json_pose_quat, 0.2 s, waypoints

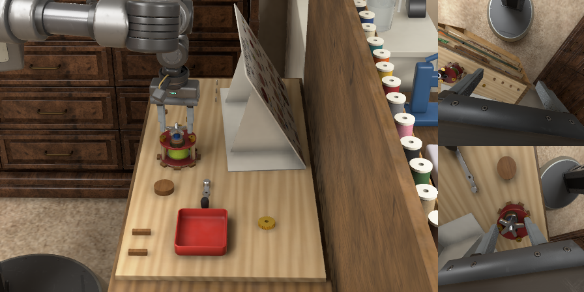R 465 -240 984, 0 0 -100, -94 34 0, 55. L 307 77 1149, 0 0 -100, 0 100 0, 110. Base. Camera 243 -1721 1912, 18 82 -55, 98 -22 -1
{"right": {"position": [0.465, -0.240, 0.984], "rotation": [0.001, -0.576, 0.817, 0.001], "gripper": 0.055}, "left": {"position": [0.307, 0.077, 1.149], "rotation": [0.000, 0.000, 1.000, 0.000], "gripper": 0.110}, "base": [0.000, 0.000, 0.000]}

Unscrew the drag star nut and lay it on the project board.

{"right": {"position": [0.465, -0.240, 0.985], "rotation": [0.001, -0.414, 0.910, 0.001]}}
